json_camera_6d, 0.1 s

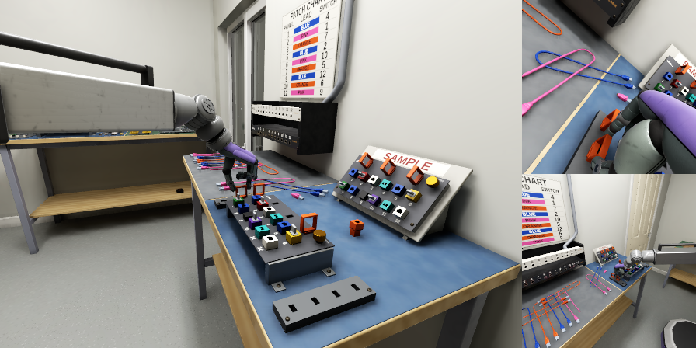R -53 33 686, -1 95 30, 92 -10 37, 13, tips 15 24 122, 15 67 123, 6 37 87, -8 32 78, -18 32 70. Base. Camera 285, 2 -96 -29
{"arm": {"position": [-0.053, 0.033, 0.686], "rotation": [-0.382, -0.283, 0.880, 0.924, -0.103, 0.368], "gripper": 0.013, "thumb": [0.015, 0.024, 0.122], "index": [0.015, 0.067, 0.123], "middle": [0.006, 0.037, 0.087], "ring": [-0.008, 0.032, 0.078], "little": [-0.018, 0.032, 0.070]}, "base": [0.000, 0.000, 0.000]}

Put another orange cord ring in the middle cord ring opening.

{"arm": {"position": [-0.053, 0.029, 0.685], "rotation": [-0.381, -0.283, 0.880, 0.924, -0.102, 0.368], "gripper": 0.000, "thumb": [0.019, 0.059, 0.107], "index": [0.022, 0.030, 0.108], "middle": [0.006, 0.035, 0.083], "ring": [-0.008, 0.031, 0.074], "little": [-0.017, 0.032, 0.067]}, "base": [0.000, 0.000, 0.000]}
